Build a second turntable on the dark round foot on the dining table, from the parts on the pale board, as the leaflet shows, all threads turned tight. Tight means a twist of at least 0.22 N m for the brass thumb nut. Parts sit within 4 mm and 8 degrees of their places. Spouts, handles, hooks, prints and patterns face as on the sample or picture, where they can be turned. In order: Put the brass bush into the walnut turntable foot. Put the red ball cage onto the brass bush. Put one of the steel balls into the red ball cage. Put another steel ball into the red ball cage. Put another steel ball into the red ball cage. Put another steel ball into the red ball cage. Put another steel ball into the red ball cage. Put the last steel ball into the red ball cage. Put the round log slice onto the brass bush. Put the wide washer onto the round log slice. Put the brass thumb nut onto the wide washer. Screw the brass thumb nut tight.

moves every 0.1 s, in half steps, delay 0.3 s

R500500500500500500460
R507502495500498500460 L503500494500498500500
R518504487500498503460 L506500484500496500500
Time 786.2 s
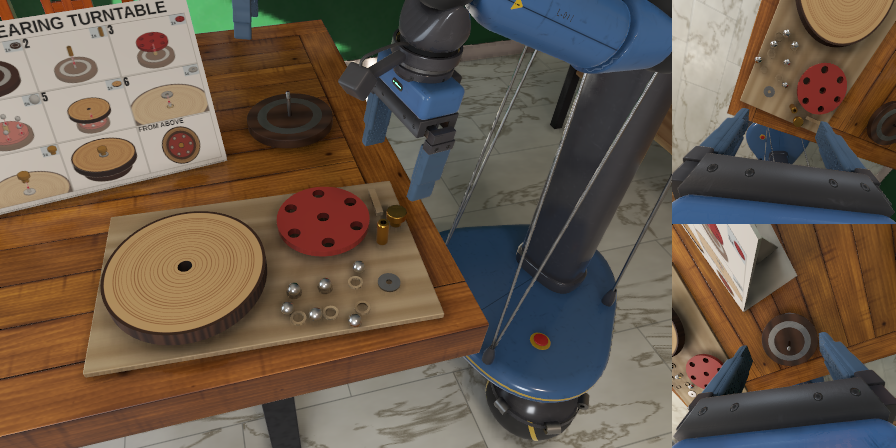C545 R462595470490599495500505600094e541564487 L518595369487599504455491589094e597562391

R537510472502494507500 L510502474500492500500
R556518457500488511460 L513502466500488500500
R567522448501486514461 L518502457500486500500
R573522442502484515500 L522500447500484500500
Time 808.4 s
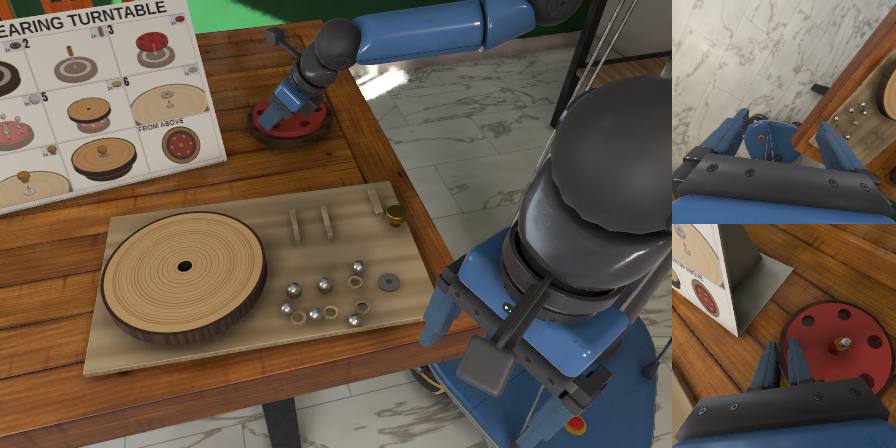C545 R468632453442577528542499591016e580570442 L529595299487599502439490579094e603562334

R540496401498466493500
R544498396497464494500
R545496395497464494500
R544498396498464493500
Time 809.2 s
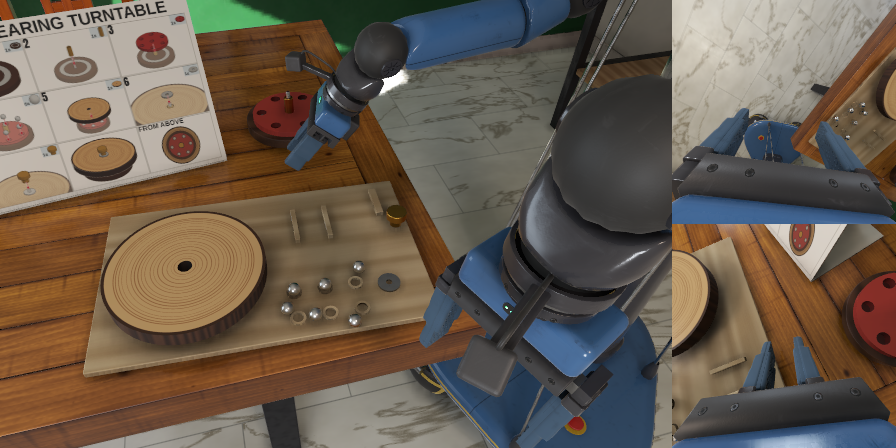C545 R484629416442582501501499600028e590569447 L529595299487599502439490579094e603562334

R548500398501462493500
R546500401501464493500
R544500405501466493500
R539506422500472494500
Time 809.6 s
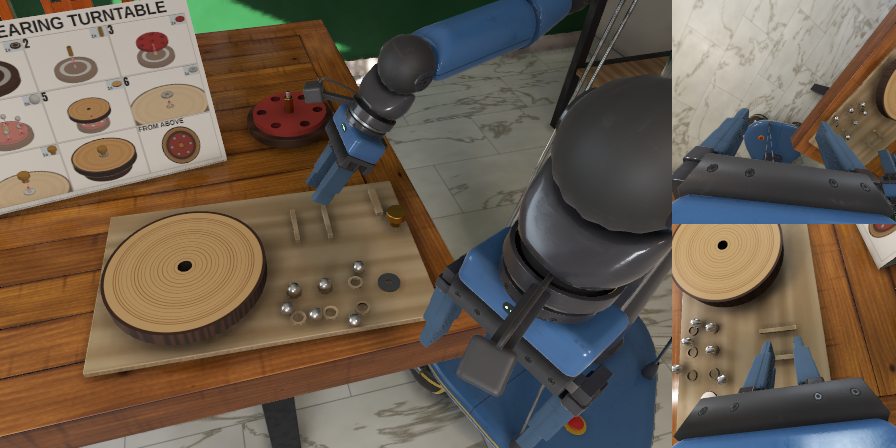C545 R494628393448584486473499596028e588570450 L529595299487599502439490579094e603562334

R529512439501478496500
R518516460501486496500
R511514480500492497500
R505508491
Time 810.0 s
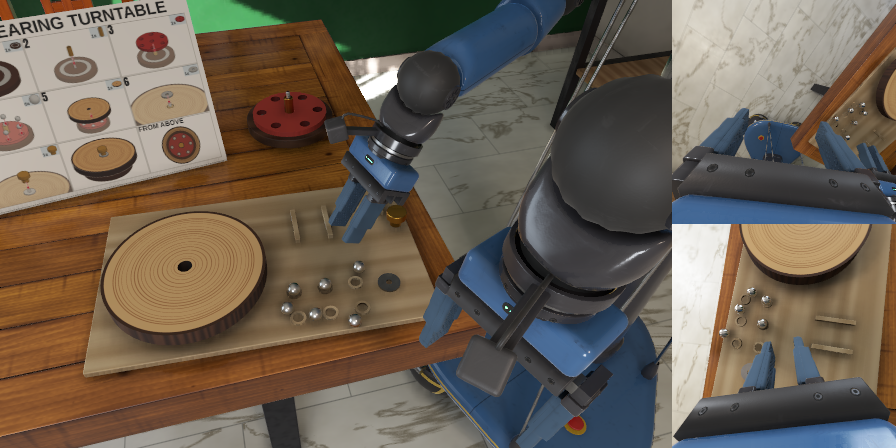C545 R504629373456587476450499587028e583570447 L529595299487599502439490579094e603562334

hold
R500498500
hold
hold
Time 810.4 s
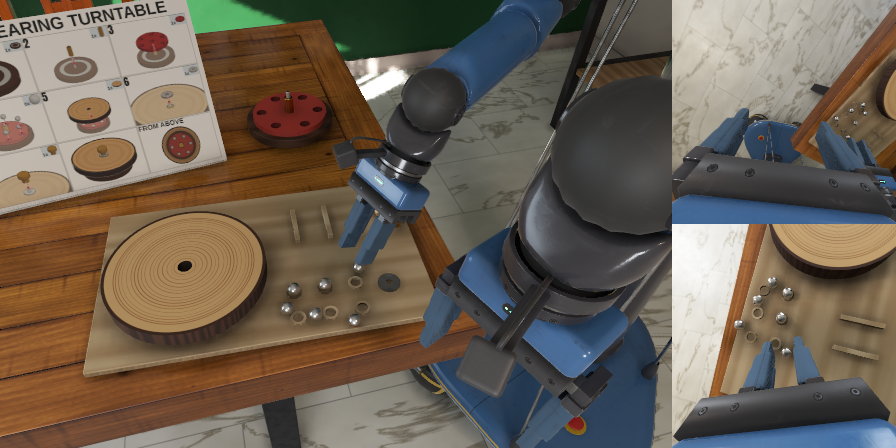C545 R507632368460588473444499583028e580570445 L529595299487599502439490579094e603562334

R500508500
R500518500
R499526499
R500530500
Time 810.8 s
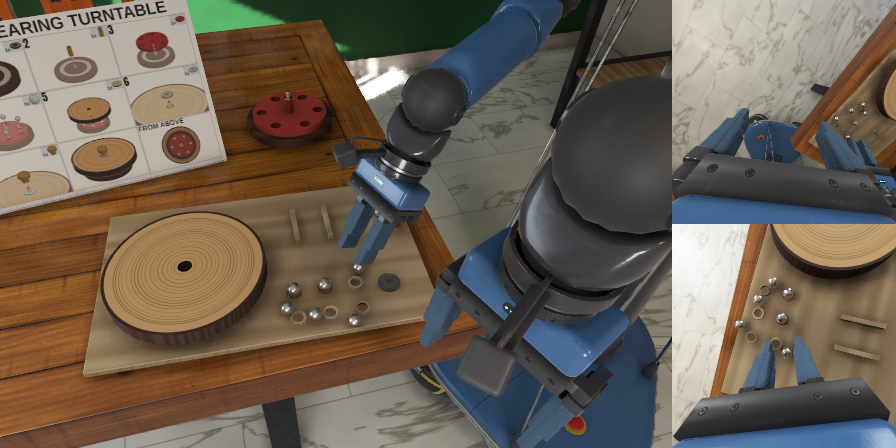C545 R507632368460588473444500583028e580570445 L529595299487599502439490579094e603562334

R500524500
R500514500
R500506500
hold
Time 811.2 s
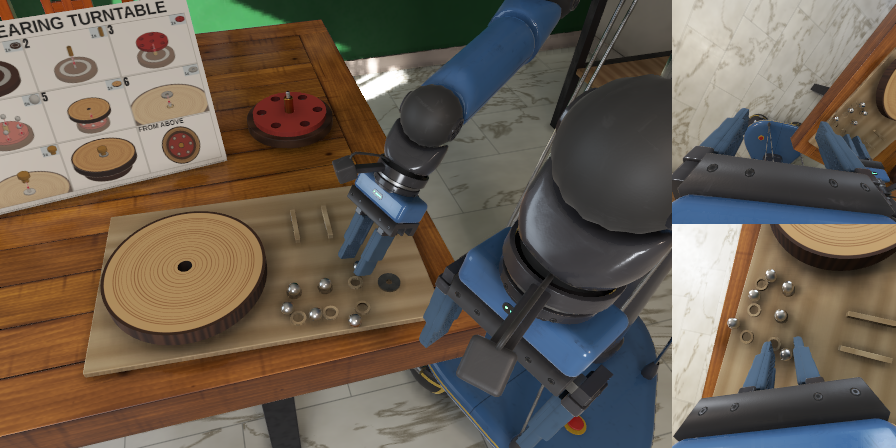C545 R506638367460588473444500583028e580570444 L529595299487599502439490579094e603562334

hold
R501500501500500500486
hold
hold
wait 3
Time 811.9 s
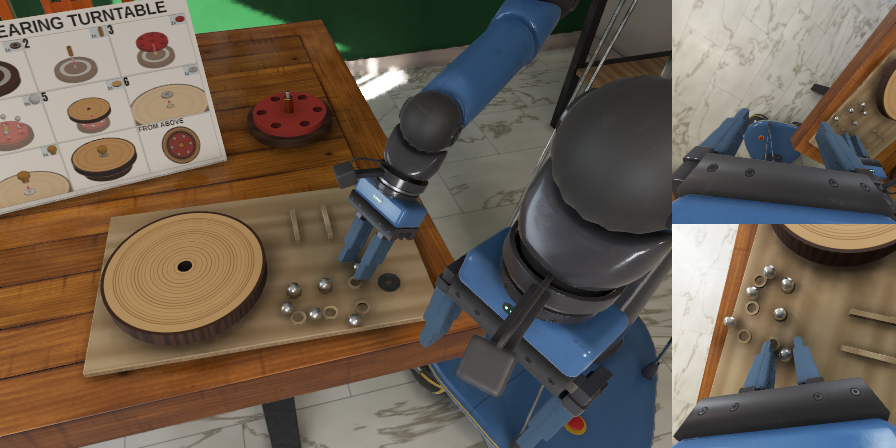C545 R506639367460588473444500583028e579570444 L529595299487599502439490579094e603562334

R500496500
R500484500500500500496
R500474500
R500472500
